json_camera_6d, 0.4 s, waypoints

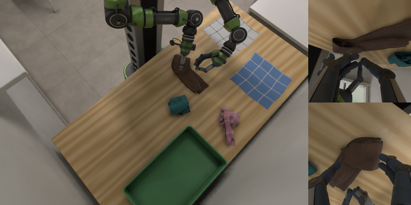R 157 -235 1042, -3 40 91, 21 -89 40, 90, tips 0 -54 146, 12 53 147, -12 53 147. L 238 -199 1020, -75 24 62, 5 95 -31, 4, tips 0 11 146, 12 -10 146, -12 -10 147. Base. Camera 1750, 1 -33 -94
{"right": {"position": [0.157, -0.235, 1.042], "rotation": [-0.977, -0.204, 0.063, 0.212, -0.892, 0.399], "gripper": 0.090, "thumb": [0.000, -0.054, 0.146], "index": [0.012, 0.053, 0.147], "middle": [-0.012, 0.053, 0.147]}, "left": {"position": [0.238, -0.199, 1.020], "rotation": [0.659, 0.208, 0.723, 0.045, 0.948, -0.315], "gripper": 0.004, "thumb": [0.000, 0.011, 0.146], "index": [0.012, -0.010, 0.146], "middle": [-0.012, -0.010, 0.147]}, "base": [0.000, 0.000, 0.000]}

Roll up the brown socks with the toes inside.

{"right": {"position": [0.158, -0.242, 1.063], "rotation": [-0.982, -0.179, 0.053, 0.186, -0.911, 0.368], "gripper": 0.090, "thumb": [0.000, -0.055, 0.145], "index": [0.012, 0.053, 0.147], "middle": [-0.012, 0.053, 0.147]}, "left": {"position": [0.219, -0.161, 1.026], "rotation": [0.695, 0.127, 0.707, 0.161, 0.932, -0.325], "gripper": 0.004, "thumb": [0.000, 0.011, 0.146], "index": [0.012, -0.010, 0.146], "middle": [-0.012, -0.010, 0.147]}, "base": [0.000, 0.000, 0.000]}
